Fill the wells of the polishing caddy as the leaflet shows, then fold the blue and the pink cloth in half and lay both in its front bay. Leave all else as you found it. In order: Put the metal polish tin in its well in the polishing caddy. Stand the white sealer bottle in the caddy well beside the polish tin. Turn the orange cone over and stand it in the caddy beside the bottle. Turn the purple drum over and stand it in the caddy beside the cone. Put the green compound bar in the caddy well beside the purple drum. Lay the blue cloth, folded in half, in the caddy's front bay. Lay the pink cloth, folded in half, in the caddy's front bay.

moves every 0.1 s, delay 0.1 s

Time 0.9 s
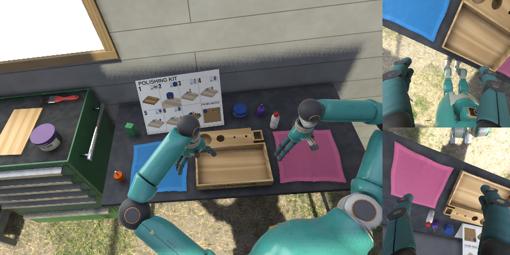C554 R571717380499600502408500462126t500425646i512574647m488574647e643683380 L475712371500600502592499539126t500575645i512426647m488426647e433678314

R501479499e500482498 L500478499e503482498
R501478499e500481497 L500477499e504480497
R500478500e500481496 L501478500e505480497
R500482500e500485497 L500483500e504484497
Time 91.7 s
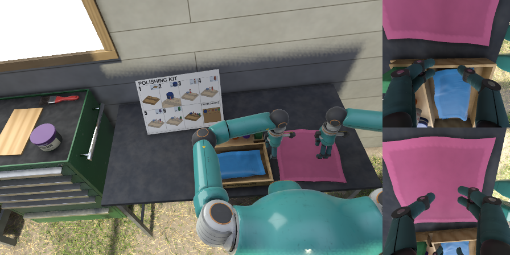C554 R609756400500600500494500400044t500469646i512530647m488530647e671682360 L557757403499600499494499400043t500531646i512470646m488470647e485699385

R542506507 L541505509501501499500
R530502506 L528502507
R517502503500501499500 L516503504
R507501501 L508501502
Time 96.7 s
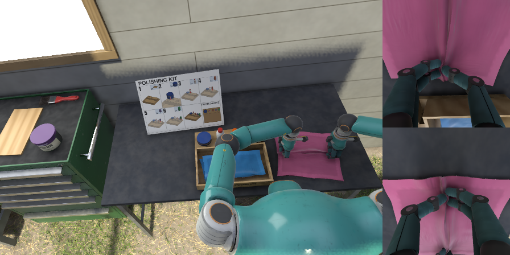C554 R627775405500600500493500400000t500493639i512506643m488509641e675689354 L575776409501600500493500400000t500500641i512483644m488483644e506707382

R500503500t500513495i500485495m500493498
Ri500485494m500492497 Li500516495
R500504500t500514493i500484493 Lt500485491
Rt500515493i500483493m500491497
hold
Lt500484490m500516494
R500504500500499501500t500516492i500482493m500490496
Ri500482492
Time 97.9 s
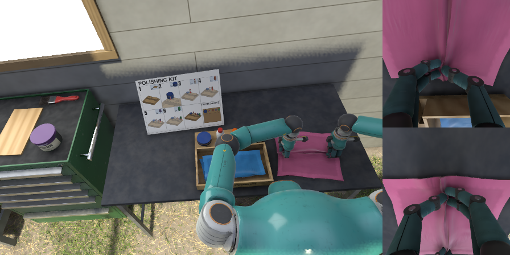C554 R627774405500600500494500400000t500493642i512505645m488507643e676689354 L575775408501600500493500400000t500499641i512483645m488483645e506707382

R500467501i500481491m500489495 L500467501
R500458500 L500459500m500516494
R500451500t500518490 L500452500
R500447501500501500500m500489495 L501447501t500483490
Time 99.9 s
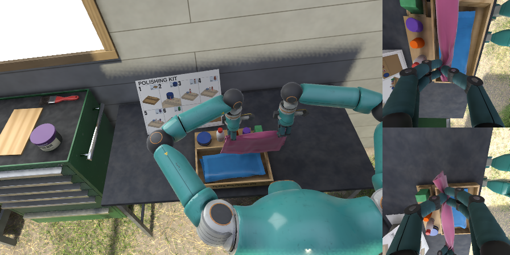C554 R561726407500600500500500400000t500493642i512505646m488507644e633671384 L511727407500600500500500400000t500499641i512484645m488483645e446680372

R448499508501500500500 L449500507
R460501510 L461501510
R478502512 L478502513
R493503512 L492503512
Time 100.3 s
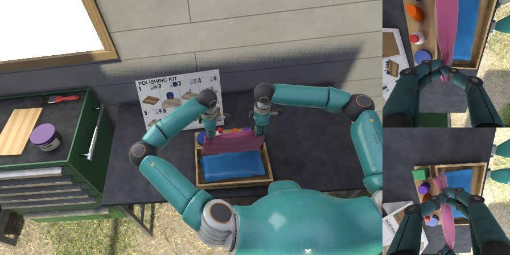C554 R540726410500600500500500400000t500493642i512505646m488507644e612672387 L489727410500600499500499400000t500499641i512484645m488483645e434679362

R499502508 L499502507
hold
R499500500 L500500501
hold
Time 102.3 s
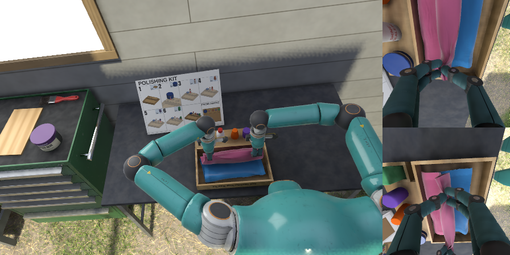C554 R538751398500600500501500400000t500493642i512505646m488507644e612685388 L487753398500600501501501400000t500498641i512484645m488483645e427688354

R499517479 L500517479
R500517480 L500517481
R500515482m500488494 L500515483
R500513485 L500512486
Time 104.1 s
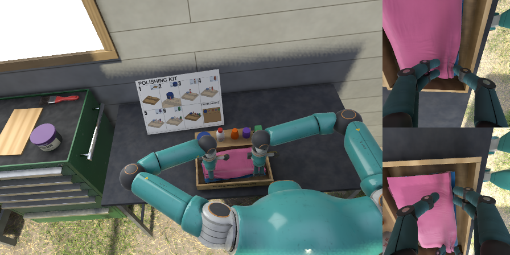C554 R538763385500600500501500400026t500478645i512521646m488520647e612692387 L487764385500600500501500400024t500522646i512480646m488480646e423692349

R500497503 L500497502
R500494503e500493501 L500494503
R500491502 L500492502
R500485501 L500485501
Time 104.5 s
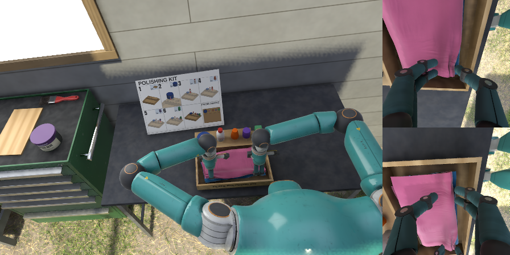C554 R538761386500600500501500400032t500475646i512524646m488524647e612691388 L487763386500600500501500400032t500525646i512476646m488476646e424691349

R501478500 L499477500
R503468501 L496467500
R509461501 L490461500
R521462500 L479462500
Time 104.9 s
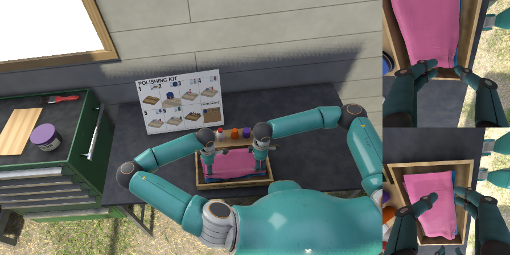C554 R539750386500600500501500400032t500475646i512524646m488524647e613685388 L486751386500600501501501400032t500525646i512476646m488476646e423686348

R533468500 L468467500
R539472500 L461471500
R541474500e540482489 L460473500
R539477500e538483487 L461476500
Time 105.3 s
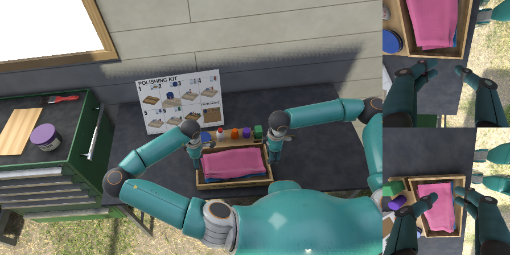C554 R553736386500600500501500400032t500475646i512524646m488524647e626677386 L472737386500600501501501400032t500525646i512476646m488476646e417675337

R535480500 L465478501
R526485500 L474484501
R516491500499501500500 L484490501
R508495500 L491495500
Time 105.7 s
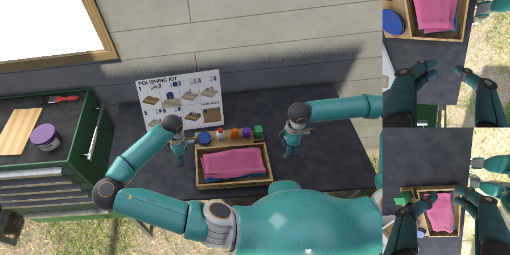C554 R567728386500600500501500400032t500475646i512524646m488524647e641671381 L459728385501600500501500400032t500525646i512476646m488476646e415668326

L496497500
R501499500 L499499500
hold
hold
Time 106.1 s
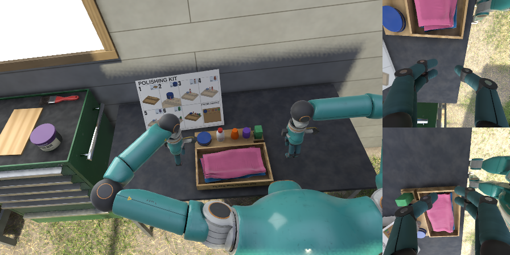C554 R568727386500600500500500400032t500475646i512524646m488524647e643671380 L457727385500600500501500400032t500525646i512476646m488476646e415667324

hold
hold
hold
hold
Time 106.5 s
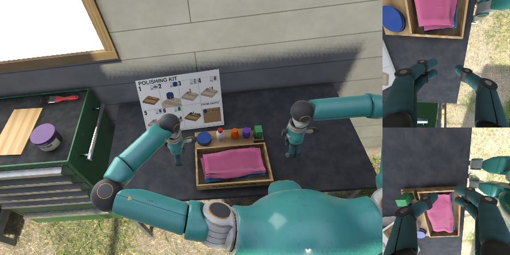C554 R568727386500600500500500400032t500475646i512524646m488524647e643671379 L457727386500600500501500400032t500525646i512476646m488476646e415667324

hold
hold
hold
hold
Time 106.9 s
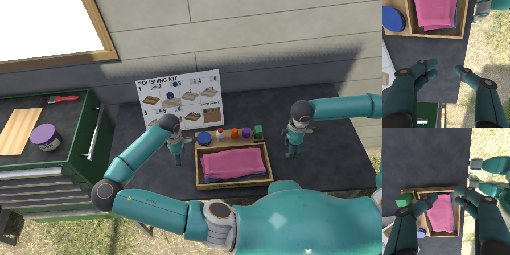C554 R568727386500600500500500400032t500475646i512524646m488524647e643671379 L457727386500600500501500400032t500525646i512476646m488476646e415667324

done
